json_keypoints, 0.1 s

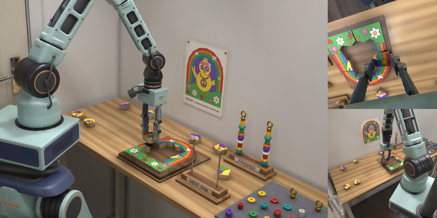R 353 -255 80, 0 0 -100, 45 89 0, 47. Base. Camera -1116 -807 848, 87 30 -39, 34 -94 4
{"arm": {"points": [352.9, -255.1, 200.1, 337.8, -284.7, 80.0, 368.0, -224.5, 80.3]}, "base": [0.0, 0.0, 0.000]}

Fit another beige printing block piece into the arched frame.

{"arm": {"points": [353.3, -258.7, 194.1, 341.3, -286.7, 74.0, 365.1, -229.8, 74.2]}, "base": [-0.1, 0.1, 0.000]}
